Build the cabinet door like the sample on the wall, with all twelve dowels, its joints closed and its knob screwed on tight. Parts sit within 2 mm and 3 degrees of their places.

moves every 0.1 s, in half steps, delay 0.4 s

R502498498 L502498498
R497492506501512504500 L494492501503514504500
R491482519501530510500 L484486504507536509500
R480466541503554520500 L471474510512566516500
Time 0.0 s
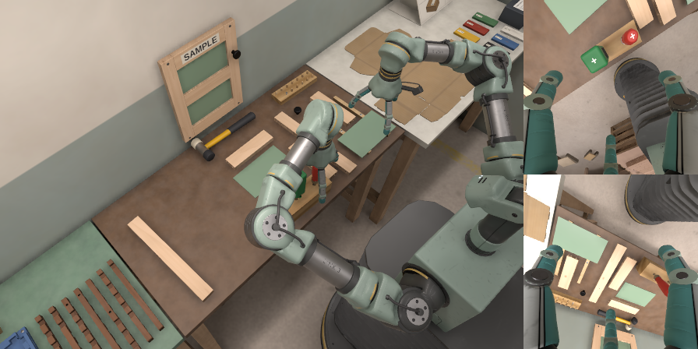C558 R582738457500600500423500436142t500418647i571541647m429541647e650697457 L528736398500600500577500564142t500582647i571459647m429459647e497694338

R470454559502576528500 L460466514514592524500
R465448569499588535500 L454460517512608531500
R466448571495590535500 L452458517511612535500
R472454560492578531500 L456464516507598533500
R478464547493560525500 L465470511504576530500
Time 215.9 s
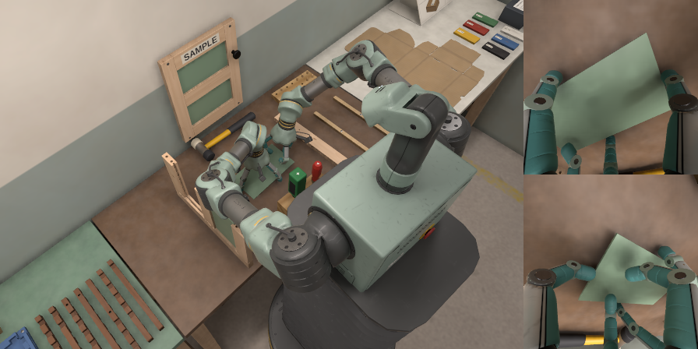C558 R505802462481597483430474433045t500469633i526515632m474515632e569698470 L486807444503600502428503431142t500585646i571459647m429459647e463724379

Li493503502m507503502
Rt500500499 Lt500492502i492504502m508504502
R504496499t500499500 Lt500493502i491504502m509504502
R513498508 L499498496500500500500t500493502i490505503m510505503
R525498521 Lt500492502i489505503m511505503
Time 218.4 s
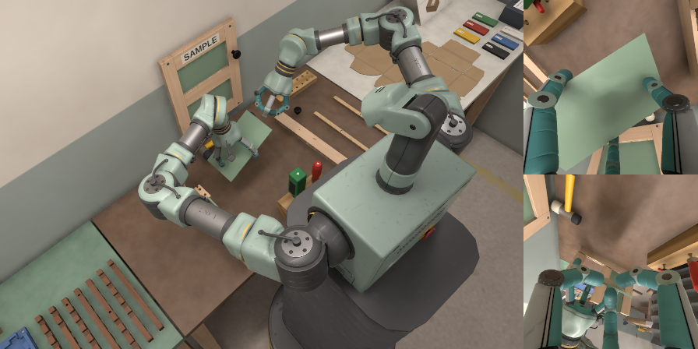C558 R491737460458582461582517446022t500480632i516510631m484509631e585676474 L465751436521596518430528434120t500561651i565470649m435470649e433698359

R443374466547408576500 L455398478512500486500
R449384469546418572500 L468426484509500491500
R460406475539436559500 L482456490
R471432482528454544500
R484458488516472526500
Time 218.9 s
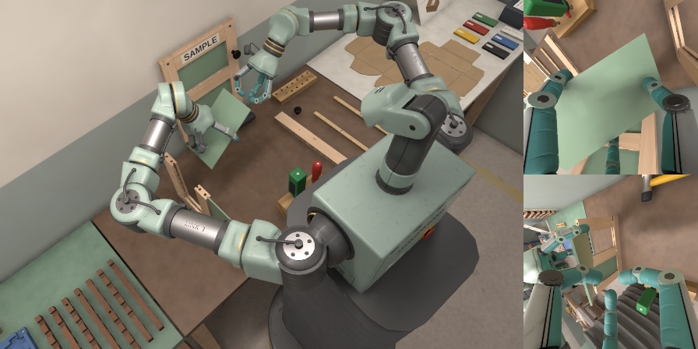C558 R479714453449572453578562510026t500479633i518510632m482511632e580672473 L454727431531591528433542438120t500561651i565470649m435470649e426688346

hold
hold
hold
hold
hold
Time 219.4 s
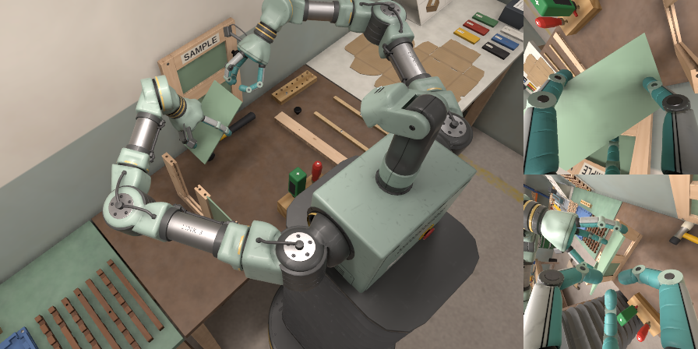C558 R473700450445566449549575544026t500479633i518510632m482511632e576670472 L452722430533590530434544439120t500561651i565470649m435470649e425685344

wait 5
R504498499 L504498499
hold
hold
R504498497
hold
hold
R490512487
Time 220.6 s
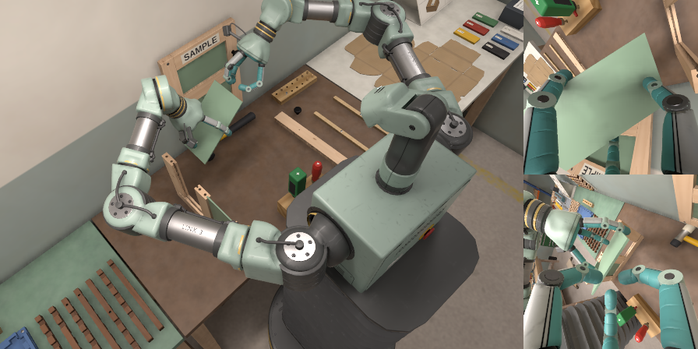C558 R473700450444565449549576544026t500479633i518510632m482511632e576671472 L452722431533590530434544439120t500561651i565470649m435470649e425685344

R477524479
R470534470
R468532470498498502500
R472530472
R479524477
R487514482500500500500
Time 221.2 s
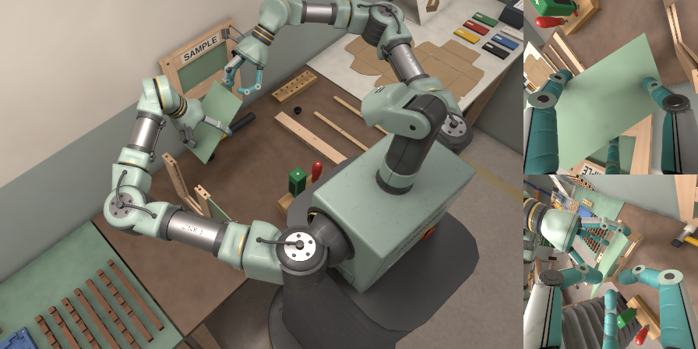C558 R470704447445565449549576544026t500479633i518510632m482511632e573672472 L452722431533590530434544439120t500561651i565470649m435470649e425685344

hold
hold
Rt500505500i497498501m503498501
Ri496498501m504498501
Rt500505500i496498500m504497500
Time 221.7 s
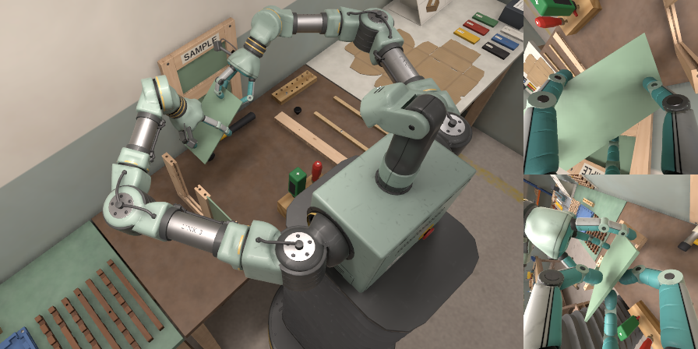C558 R466708444445565448548576544026t500479633i518510632m482511632e569675471 L452722431533590530434544439120t500561651i565470649m435470649e425685344

Rt500504500i495497500m505497500
Rt500504500i495497500m505497500
Rt500504500m505497500
Rt500504500i495497500m505497500
Rt500499500i495497500m505497500
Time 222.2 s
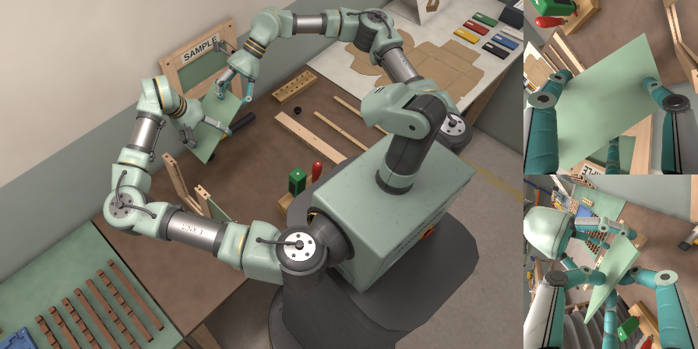C558 R466708444445565448548576544016t500485633i514508633m486508633e569675471 L452722431533590530434544439120t500561651i565470649m435470649e425685344

Rm505497499
Rt500501499i499499499 L504496497502500498500
Rt500508496i494496494m507496494
Rt500513492i487492487m513492487
Rt500516489i482490482m518490482 L504496497500500500500
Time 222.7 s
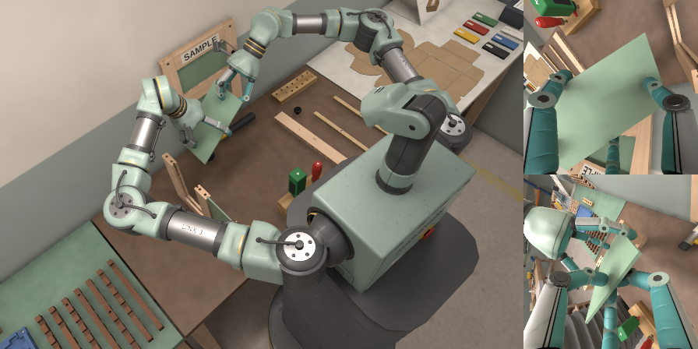C558 R466708444445565448548576544005t500486633i507504634m492504634e569675471 L452722431533590530434544439120t500561651i565470649m435470649e425685345

Ri483490484
Ri483489484
hold
hold
L502498498t500502500i484506503m516506503
Lt500509499i493500502m507500502
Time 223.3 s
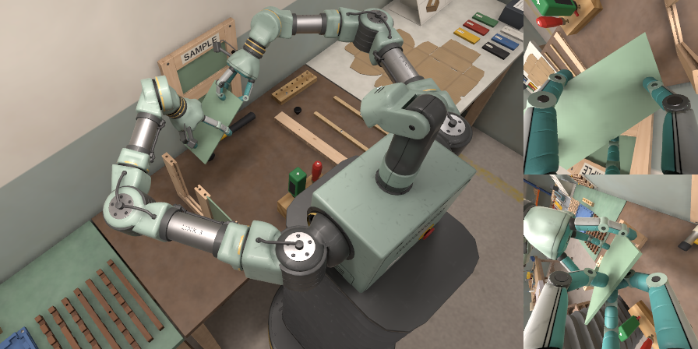C558 R466708444445565448548576544001t500489632i506505632m495505632e569675471 L452722431533589530435545439120t500561651i565470649m435470649e425686344

Lt500519496i504494499m496494499
Li507491497m493491497
Lt500513496i507491497m493491497
Lt500505498i504491497m496490497
Li500495499m500495499
Li499498500m501498500
L499490494
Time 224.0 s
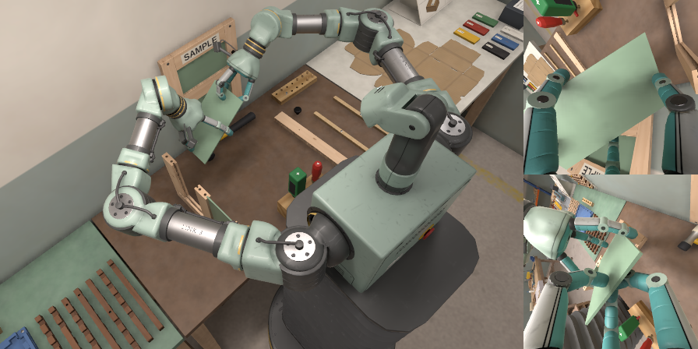C558 R466708444445565448548576544001t500489632i506505632m495505632e569675471 L452722430533589530435545439141t500579648i570464648m430464648e425686344

L490474487
L479456477
L467440468
L465438465
L469444468
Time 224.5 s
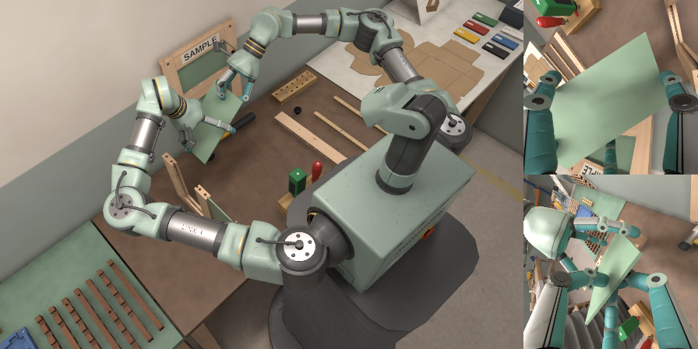C558 R466708444445565448548576544001t500489632i506505632m495505632e569675471 L452722430533589530435545439142t500582647i572458646m428458646e425685344

L481460476
L490476487
hold
hold
hold
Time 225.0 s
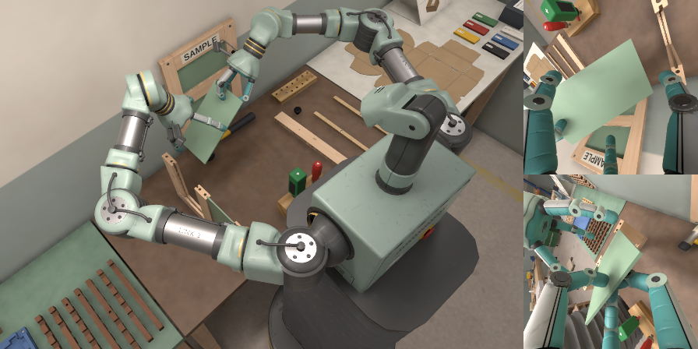C558 R466708444445565448548576544001t500489632i506505632m495505632e569675471 L446712425533589530435545439142t500582647i572458646m428458646e423679339

B500501501
B500507511
B500519528
B500530544
B500535551
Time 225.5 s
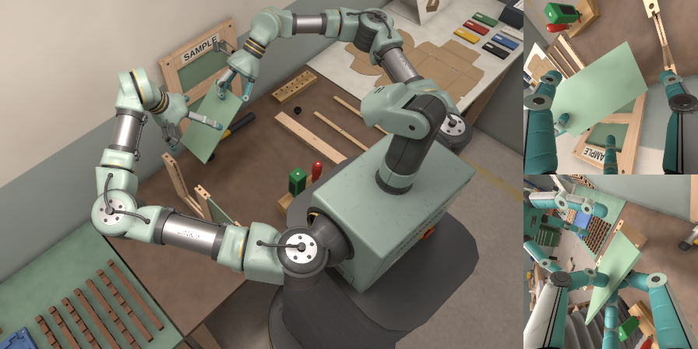C558 R466708444445565448548576544001t500489632i506505632m495505632e569675471 L444710424533589530435545439142t500582647i572458646m428458646e423678338

B500532548
B500523534
B500510515
hold
hold
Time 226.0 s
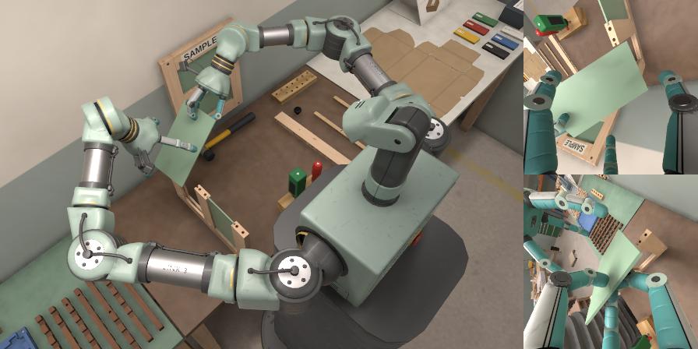C558 R440709418453565440541576551001t500489632i506505632m495505632e539675461 L421710396529589535445545430142t500582647i572458646m428458646e414678308

hold
hold
hold
hold
hold
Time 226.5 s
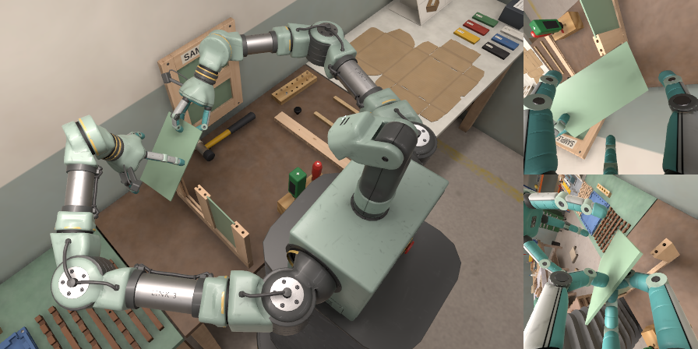C558 R440708418454564439540577551001t500489632i506505632m495505632e536676460 L422709394527590535445544429142t500582647i572458646m428458646e413678305

hold
hold
hold
hold
R499498496
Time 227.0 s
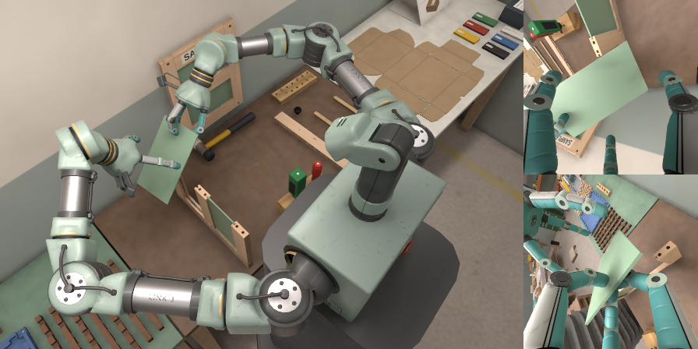C558 R436708414455565439540576552001t500489632i506505632m495505632e534675459 L419710390528589536446545429142t500582647i572458646m428458646e413678303

hold
R512492500505504495500 L485502496504506501500
R530482512514508488500 L465510499510514503500
R550468527525516478500 L433522499521528505500
R566458537534520471500 L401534500529538506500
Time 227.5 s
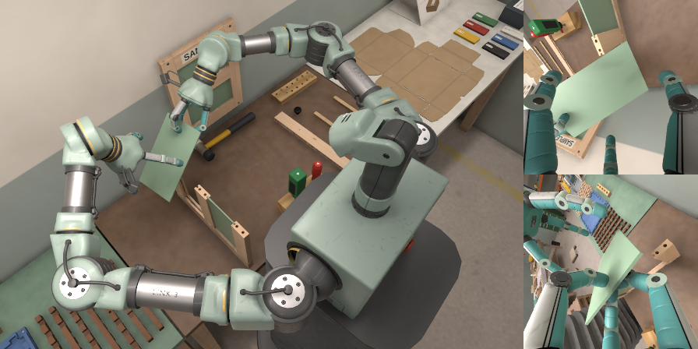C558 R437708415454565439540576551001t500489632i506505632m495505632e534675460 L420710392528589535446545429142t500582647i572458646m428458646e413678304

R568458537536522471500 L383540498534544509500
R559470530533520473500 L378542497536544511500
R542490522524516481500 L396536496532538512500
R526512515 L421528497525530509500
R515520508 L451516499517520508500
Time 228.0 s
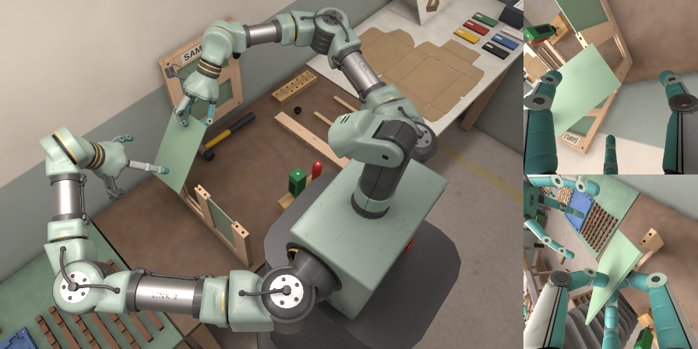C558 R447703421460581457556558558001t500489632i506505632m495505632e539662460 L404715392533584543431553450142t500582647i572458646m428458646e413681303

R511516505
L494500499505504503500
R506500497
hold
hold
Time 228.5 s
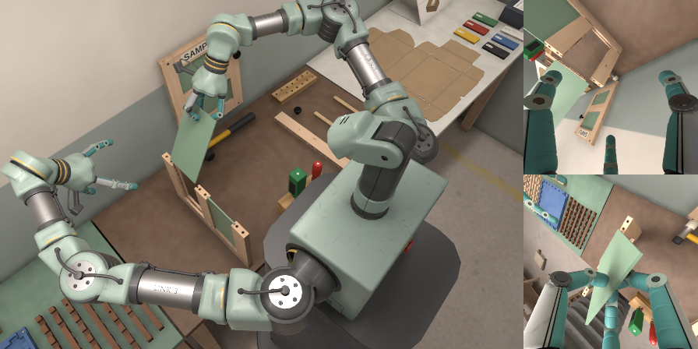C558 R451705424464587466563550559001t500489632i506505632m495505632e542656459 L390720392537579548422555470142t500582647i572458646m428458646e414683309

hold
hold
hold
hold
hold
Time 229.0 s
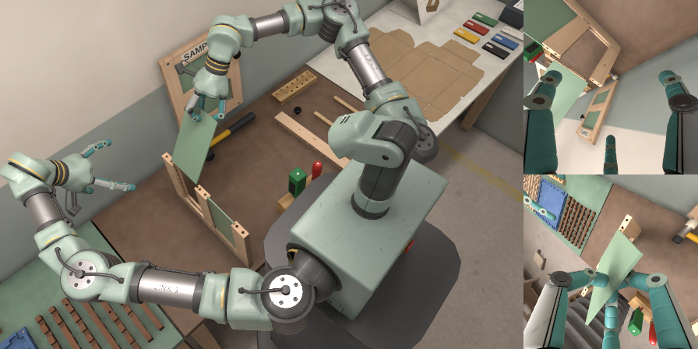C558 R451705424464587466563550559001t500489632i506505632m495505632e542657459 L390720392537579549422555470142t500582647i572458646m428458646e414683309

hold
hold
hold
R504498499
R504498501 L506496501
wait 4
R504506499
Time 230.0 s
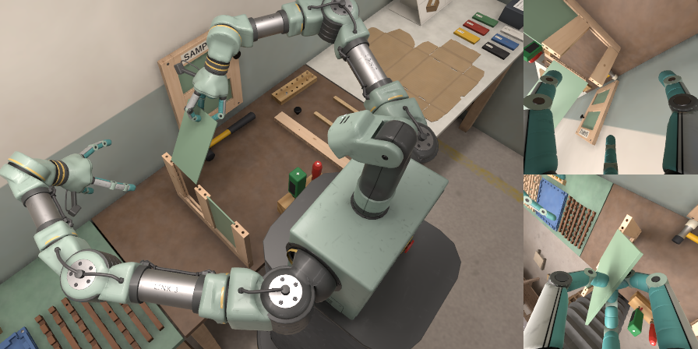C558 R451706424464587466563550559001t500489632i506505632m495505632e542657459 L390720392537579549422555470142t500582647i572458646m428458646e414683309

R504514499
R504520499
R504522499
R504518499
R504514499
R504508499
